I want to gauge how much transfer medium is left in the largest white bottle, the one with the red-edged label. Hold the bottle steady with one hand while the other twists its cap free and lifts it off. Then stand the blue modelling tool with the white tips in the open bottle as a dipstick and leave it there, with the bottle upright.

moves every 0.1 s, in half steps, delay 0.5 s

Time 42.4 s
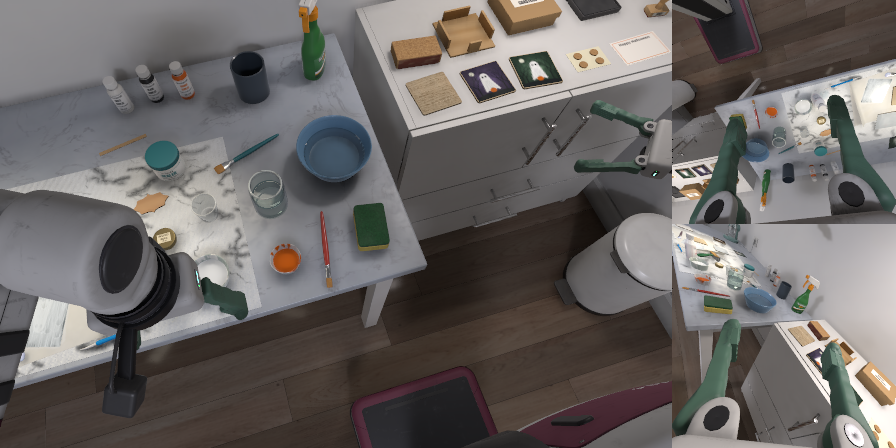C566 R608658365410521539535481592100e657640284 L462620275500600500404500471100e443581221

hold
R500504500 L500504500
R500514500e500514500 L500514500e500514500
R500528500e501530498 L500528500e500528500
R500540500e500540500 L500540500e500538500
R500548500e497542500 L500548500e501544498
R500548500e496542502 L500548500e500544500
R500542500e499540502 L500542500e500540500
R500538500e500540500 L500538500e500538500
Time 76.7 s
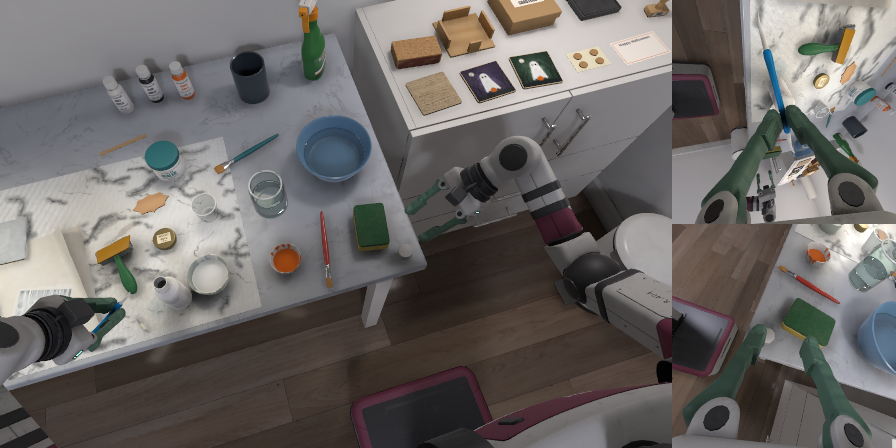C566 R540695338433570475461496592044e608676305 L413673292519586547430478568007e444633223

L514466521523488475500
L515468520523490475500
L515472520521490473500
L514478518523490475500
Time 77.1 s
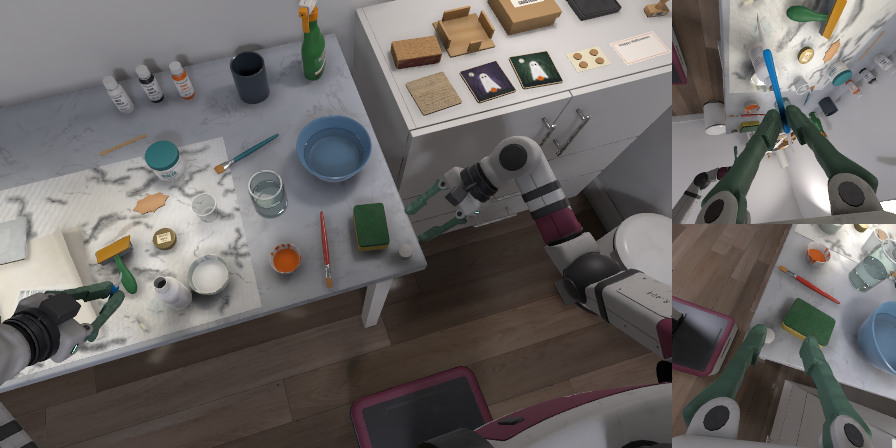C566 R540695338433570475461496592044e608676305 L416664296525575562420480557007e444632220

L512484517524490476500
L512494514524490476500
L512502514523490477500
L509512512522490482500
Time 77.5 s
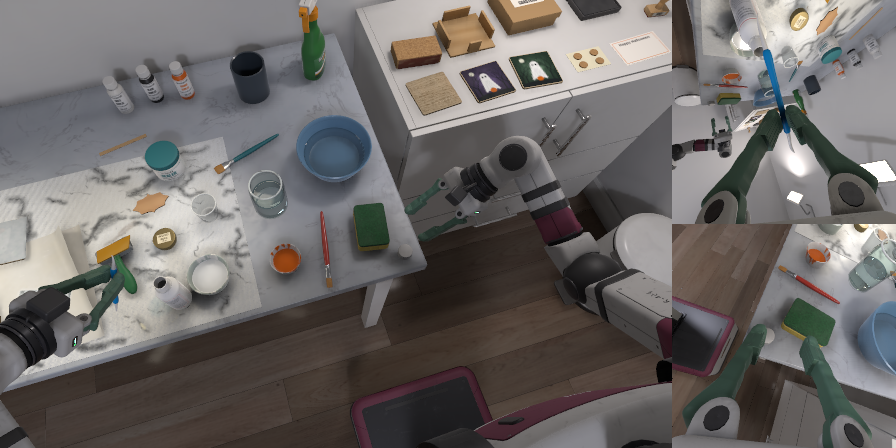C566 R540695338433570475461496592044e608676305 L419656300532558575412488547007e445633218

L507520508518490486500
L505520504511492493500
L503516500505496497500
L500508500
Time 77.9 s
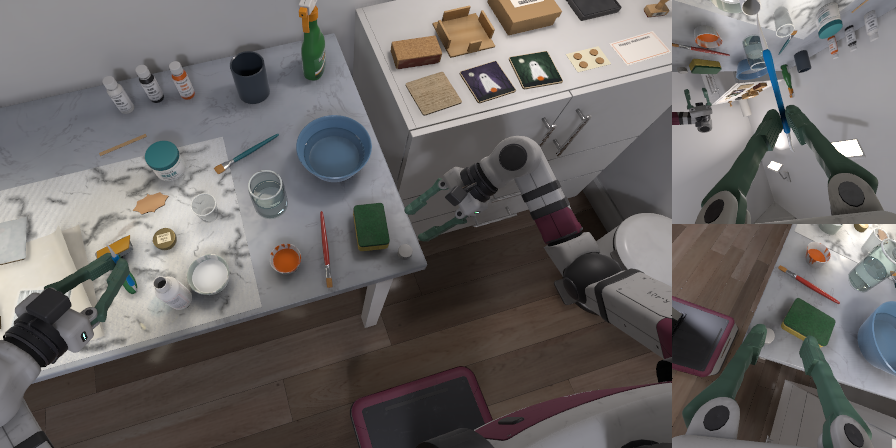C566 R540695338433570475461496592044e608676305 L422653304535535587407499537007e447640215

hold
hold
hold
L503504500
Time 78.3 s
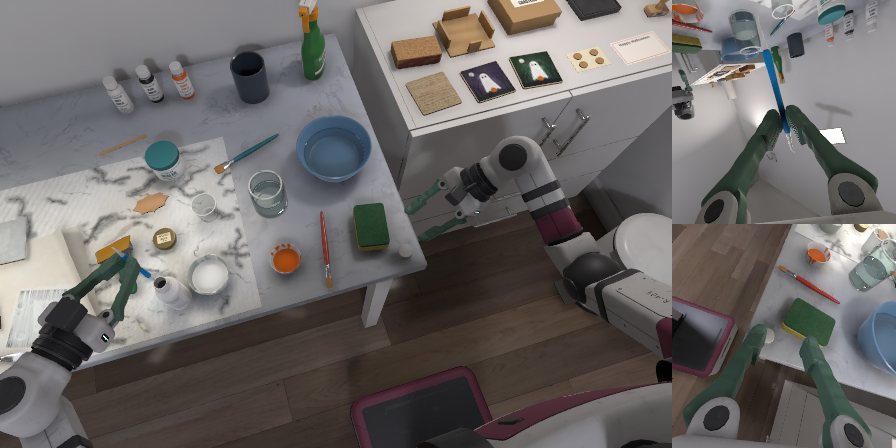C566 R540695338433570475461496592044e608676305 L423656306532522592405503532007e449645213

L503508500499502502500
L501516498
L501526498
L503536500
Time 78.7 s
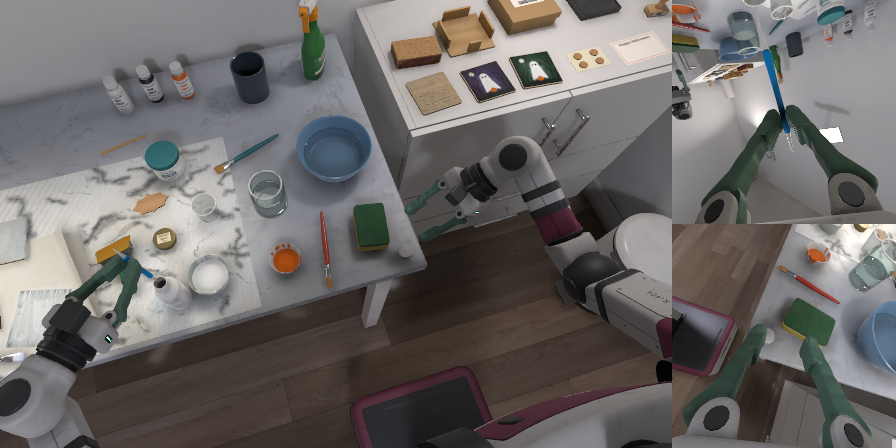C566 R540695338433570475461496592044e608676305 L423658306531521593405504531007e450646213

L500544500
L498554499
L500560500
L500558500
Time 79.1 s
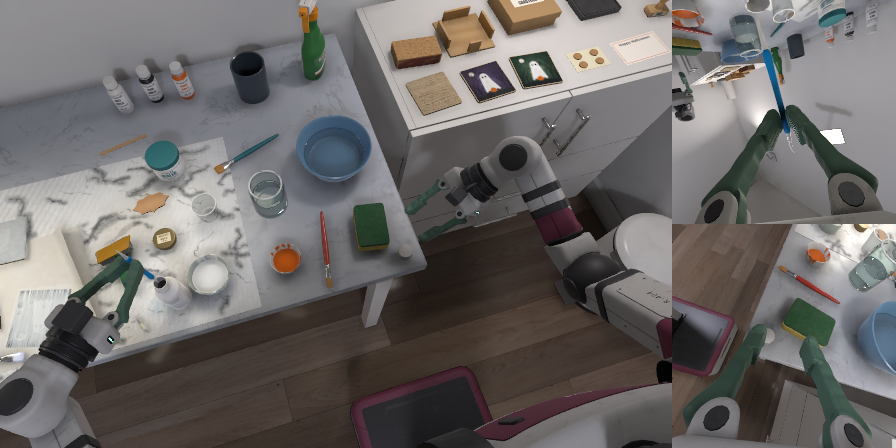C566 R540695338433570475461496592044e608676305 L423660306532522592405503532007e450648214

L500550500
L500538500
L502526501
L502518501
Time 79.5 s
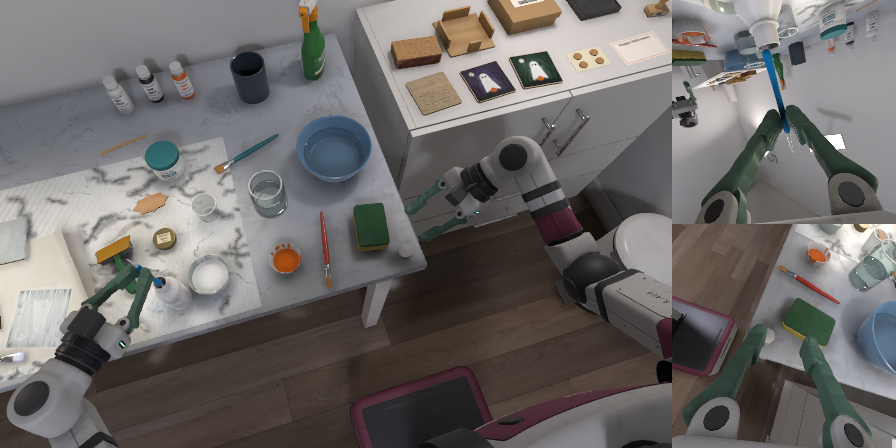C566 R540695338433570475461496592044e608676305 L423669305532521592405503532007e452654217

L500510500
hold
hold
L500500500
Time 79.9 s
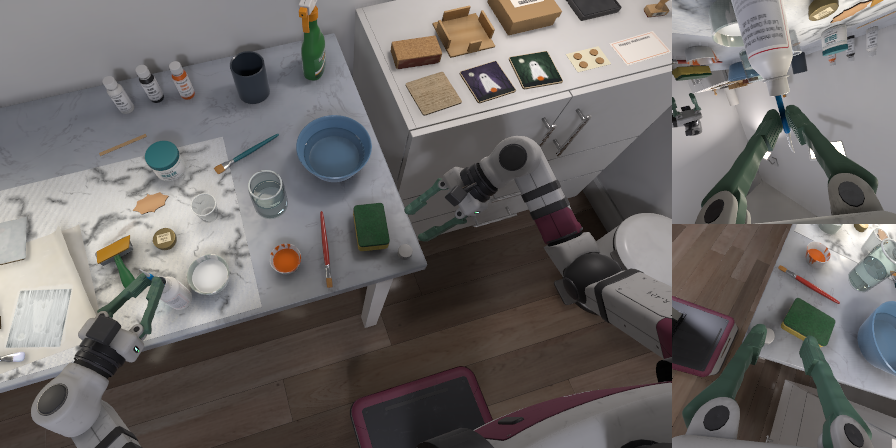C566 R540695338433570475461496592044e608676305 L423681305532521592405503532007e455659222

hold
hold
hold
L500500500502500501531
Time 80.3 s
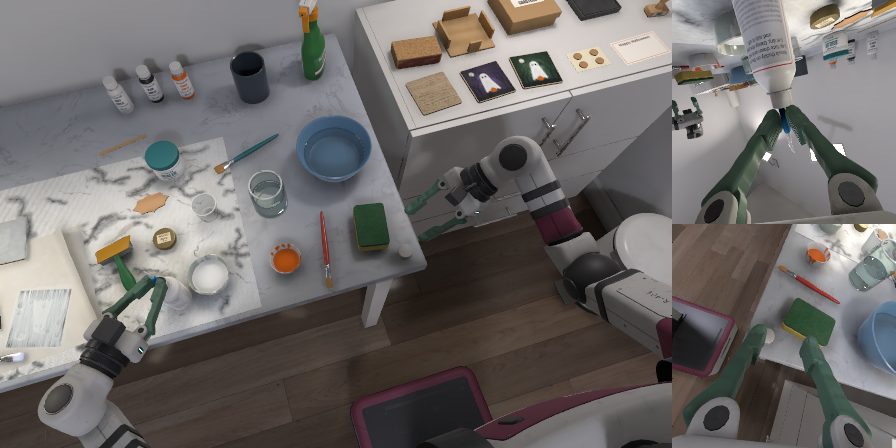C566 R540695338433570475461496592044e608676305 L424683306532521592405503532007e456661223

hold
hold
hold
hold
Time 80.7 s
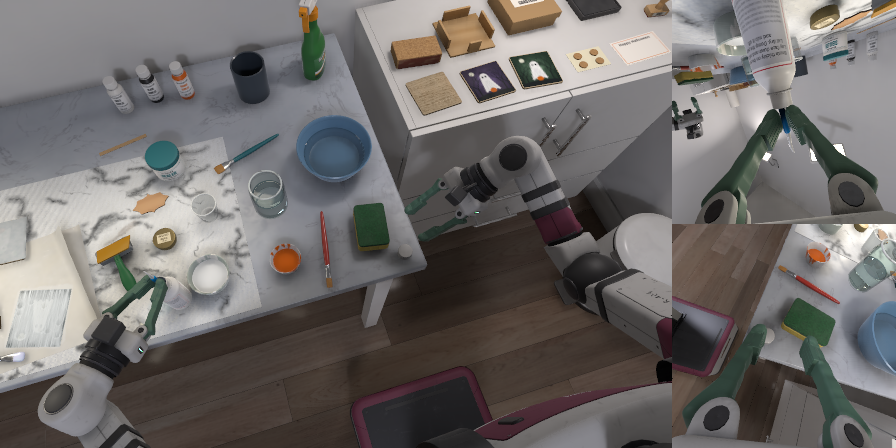C566 R540695338433570475461496592044e608676305 L424683306532522592405503532007e456661223

hold
hold
hold
L501498498500500500532
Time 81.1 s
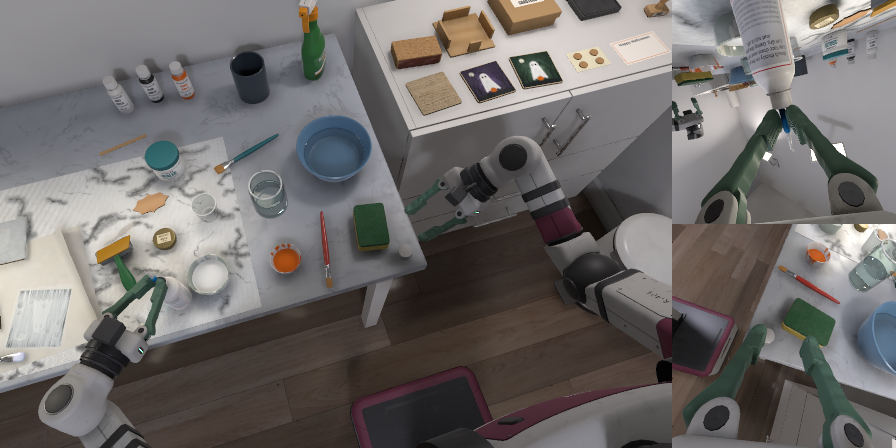C566 R540695338433570475461496592044e608676305 L424684306532521592405502532010e456661223

L499494492
L494488482
L489480469
L487474459
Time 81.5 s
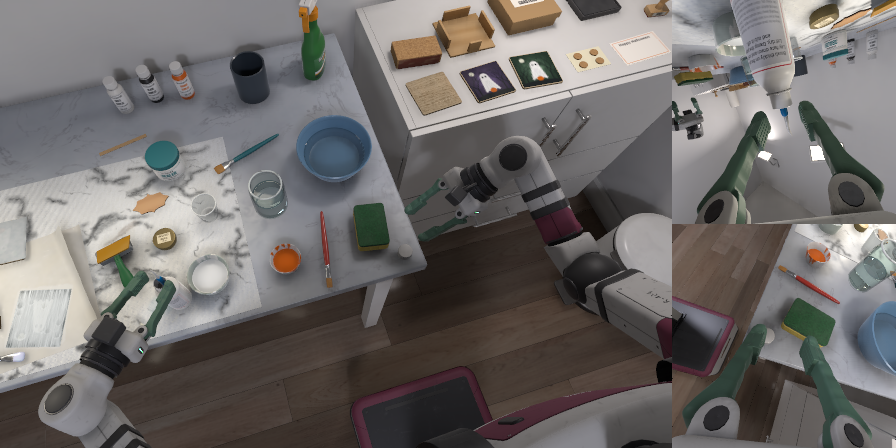C566 R540695338433570475461496592044e608676305 L424683306532521592405502532038e456661223

L484470452
L484466449
L481462447
L482462448
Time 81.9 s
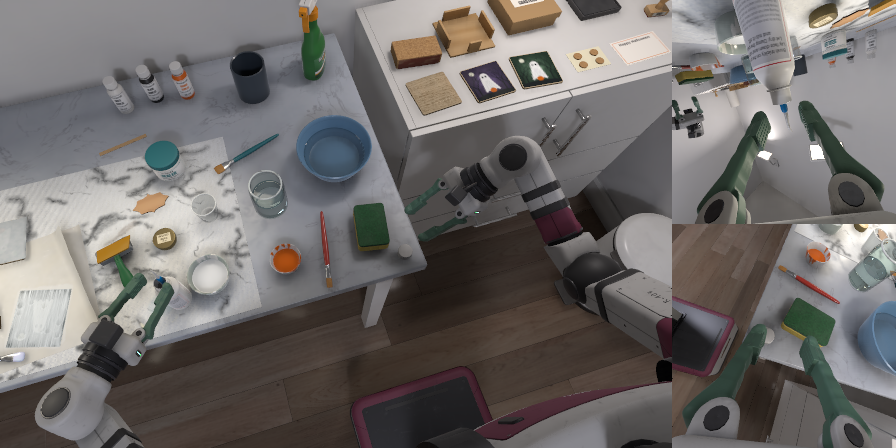C566 R540695338433570475461496592044e608676305 L423682303532521592405502532040e455659220

L486468456
L491476470
L496488486
hold
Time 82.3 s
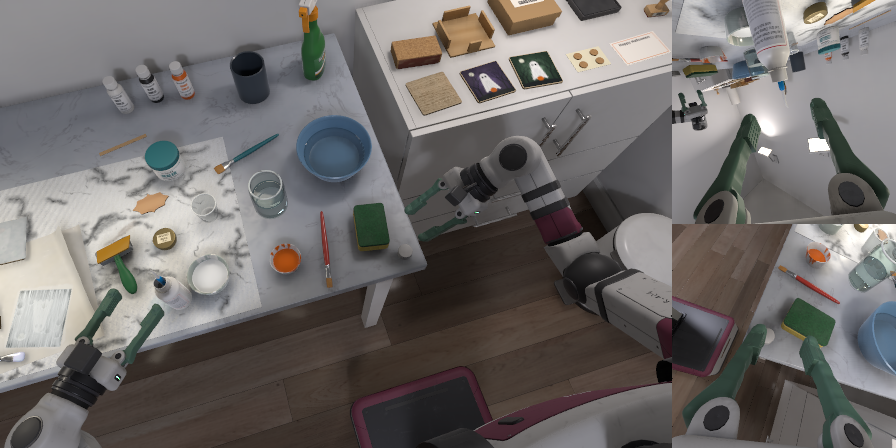C566 R540695338433570475461496592044e608676305 L419675292532521592405502532070e453652211

hold
hold
hold
hold
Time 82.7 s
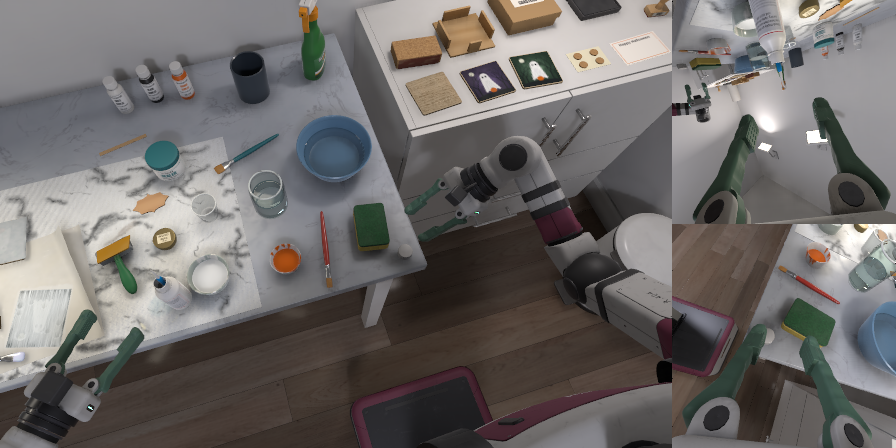C566 R540695338433570475461496592044e608676305 L416669284532521592405502532070e452647206

hold
hold
hold
hold
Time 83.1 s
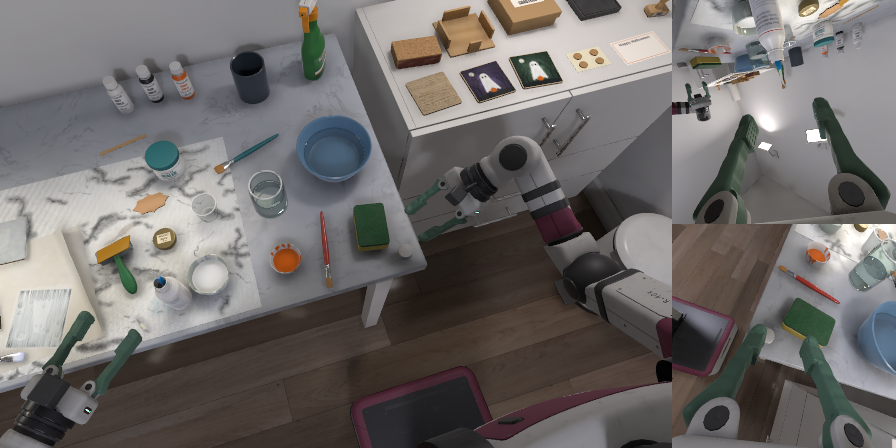C566 R540695338433570475461496592044e608676305 L416668283532521592405502532070e452647206

hold
hold
hold
hold
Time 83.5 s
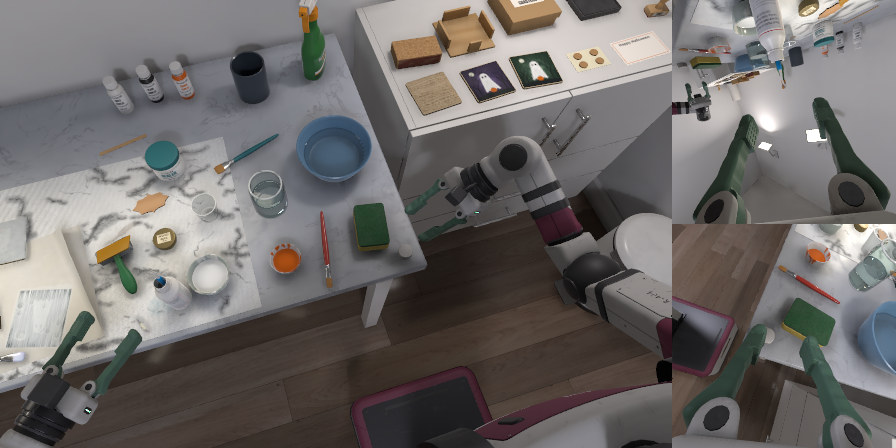C566 R540695338433570475461496592044e608676305 L416668283532521592405502532070e452647206

hold
hold
hold
hold
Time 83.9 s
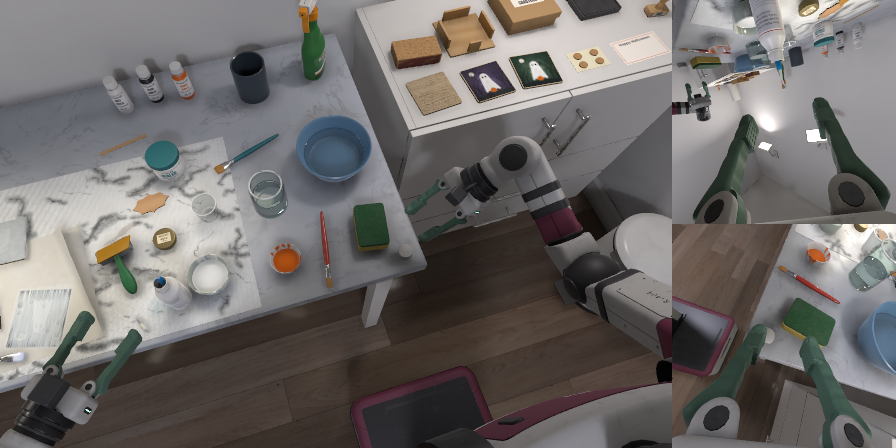C566 R540695338433570475461496592044e608676305 L416668283532521592405502532070e452647206

hold
hold
hold
hold
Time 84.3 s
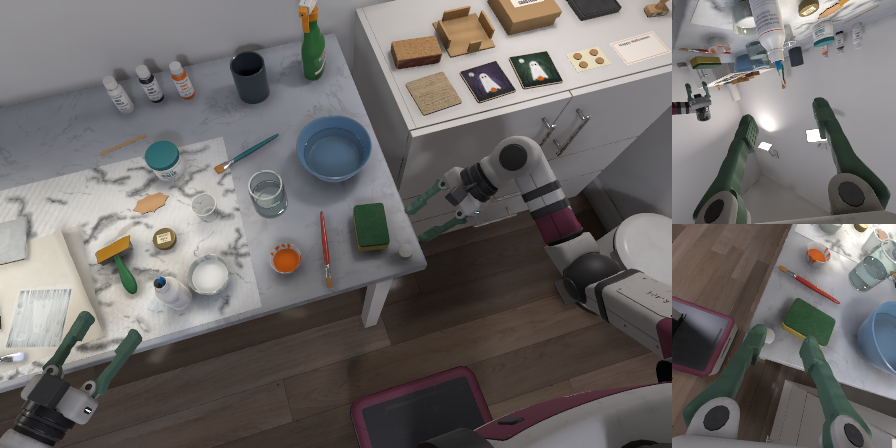C566 R540695338433570475461496592044e608676305 L416668283532521592405502532070e452647206

done
